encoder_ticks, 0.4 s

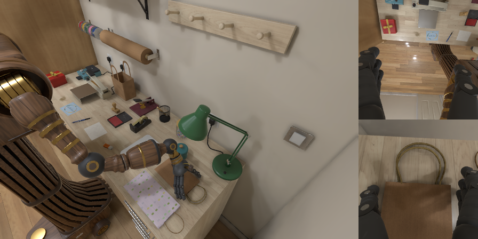R joints 8 43 69 2 -76 167, 452 -739 29, -2 -66 -75, -99 -8 10, 126, tips 0 -81 142, 23 79 144, 0 79 144, -23 79 144. L joints 9 146 70 -37 115 -102, 342 515 764, 0 0 -100, 0 -100 0, 126, tips 0 76 145, 23 -74 147, 0 -74 147, -23 -74 147. Torso joints 926. Camera 88 -991 879, 54 51 -67, 70 -71 2
2139,2538,2828,2067,1185,3951,126,0,-81,142,23,79,144,0,79,144,-23,79,144,2154,3714,2848,1625,3358,889,126,0,76,145,23,-74,147,0,-74,147,-23,-74,147,926

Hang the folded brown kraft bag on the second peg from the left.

2145,2528,2807,2057,1203,3950,126,0,-81,142,23,79,144,0,79,144,-23,79,144,2153,3715,2848,1625,3358,889,126,0,76,145,23,-74,147,0,-74,147,-23,-74,147,926
